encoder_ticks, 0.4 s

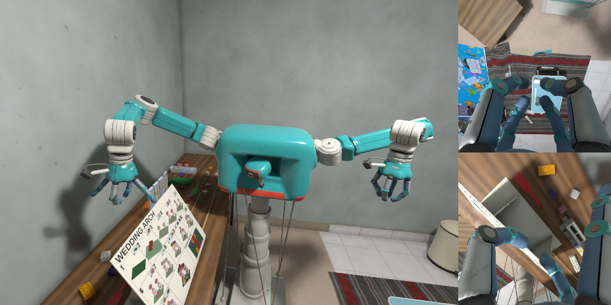R joints 117 74 -112 86 -67 84 16, 502 -404 347, 4 -9 -99, -98 -18 -2, 23, tips 0 -18 111, 90 0 114, 0 18 111, -96 0 108. L joints 65 113 -42 128 -60 95 -90, 285 413 360, 0 0 -100, -62 -79 0, 23, tips 0 18 123, 18 0 123, 0 -18 123, -18 0 123. Torso joints 449. Base. Camera 989 18 710, -93 -18 -33, -20 98 3
3383,2892,773,3024,1289,3004,2230,23,0,-18,111,90,0,114,0,18,111,-96,0,108,2791,3332,1570,3503,1362,3133,1026,23,0,18,123,18,0,123,0,-18,123,-18,0,123,449,0,0,2048

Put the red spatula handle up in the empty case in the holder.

3341,2951,700,2982,1315,2953,2472,23,0,-18,111,94,0,110,0,18,111,-97,0,109,2793,3329,1572,3500,1362,3137,1028,23,0,19,123,18,0,124,0,-18,123,-18,0,123,448,0,0,2048
